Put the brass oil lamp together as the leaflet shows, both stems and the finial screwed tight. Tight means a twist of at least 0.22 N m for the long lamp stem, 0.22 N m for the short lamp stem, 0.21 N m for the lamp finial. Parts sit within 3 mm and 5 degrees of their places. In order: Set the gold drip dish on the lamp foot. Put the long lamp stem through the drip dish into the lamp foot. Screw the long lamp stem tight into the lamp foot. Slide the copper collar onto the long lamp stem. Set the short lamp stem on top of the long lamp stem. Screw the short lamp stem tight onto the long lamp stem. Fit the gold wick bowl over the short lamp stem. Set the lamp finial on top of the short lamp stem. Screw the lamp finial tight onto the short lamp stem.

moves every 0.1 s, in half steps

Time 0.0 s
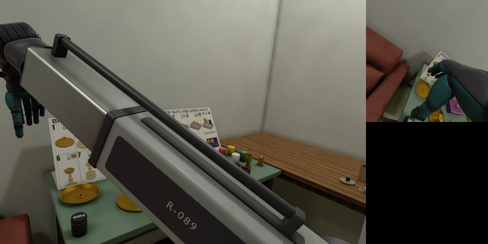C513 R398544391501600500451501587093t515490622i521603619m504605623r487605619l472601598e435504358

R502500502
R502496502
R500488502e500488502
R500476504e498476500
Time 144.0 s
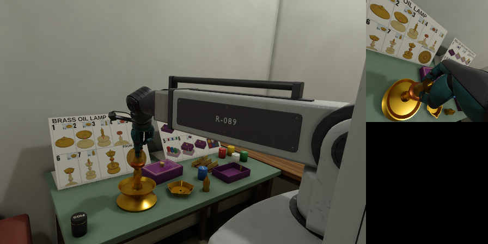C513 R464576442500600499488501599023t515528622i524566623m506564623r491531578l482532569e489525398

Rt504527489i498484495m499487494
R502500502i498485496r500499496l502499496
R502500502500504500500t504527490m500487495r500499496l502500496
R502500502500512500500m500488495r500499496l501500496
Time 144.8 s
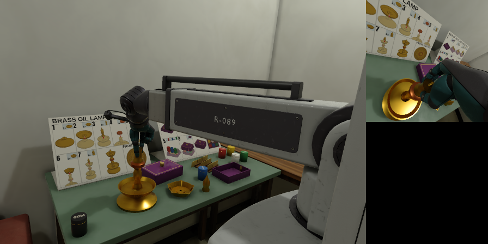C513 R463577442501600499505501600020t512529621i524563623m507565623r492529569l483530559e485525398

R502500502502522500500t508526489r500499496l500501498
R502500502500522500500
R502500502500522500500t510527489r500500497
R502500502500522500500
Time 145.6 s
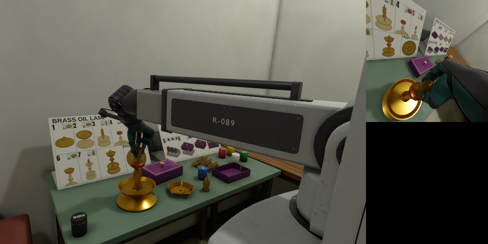C513 R463577442501600499535501594019t511530621i525563623m506564622r492529564l483531556e477525399

R502498502502524500500t513526489
R504500502502524500500
R504498500500518500500
hold
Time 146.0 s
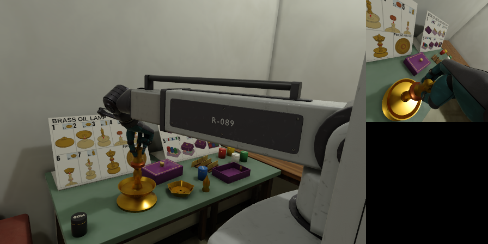C513 R463577442501600499547500588019t510530621i525562623m506564622r492529564l483531556e473525400

Rt515527489i496487497
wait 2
R502500500t509514495i498492498m499493497r500500499
Rt500501500i501499500m500501500r500499500l500499500
Rt500500499i501500500r499500500l500500499
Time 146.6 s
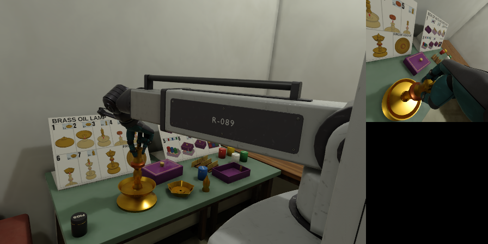C513 R463577442501600499547501588021t510528621i525564623m506565623r492529564l483531556e472525401

Rt500500499m500501500r500501500l500501500
Rt501500500i499501500m500501500r500501500l500501500
Rt501499500
Rt501495500i500507500m500505500l500500501
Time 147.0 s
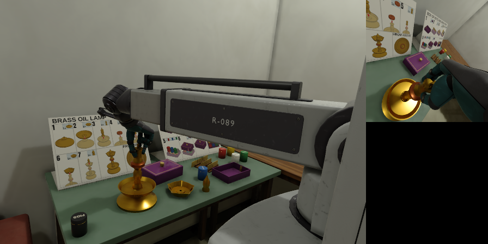C513 R464577442501600499548500588025t510527621i525568624m506567623r492529565l483532556e472525400

Rt503493501i499508499m500508500r500500503l500499506
Rt503491501i499510498m500511500r500499507l500499508
Rt503493501i498507499m500507500r499501509l500500507
Rt502496500i499504500r499501507l501500506
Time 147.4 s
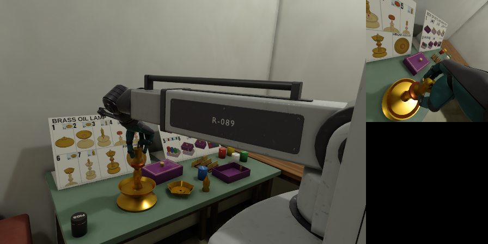C513 R464577441501600499548500588045t514518622i524578622m506578623r492529573l482531564e473525400

Ri500501501r499502505l500500505
Rt501500500l500500504
Rr500501503
Rl500501502
hold
Rl500502502
hold
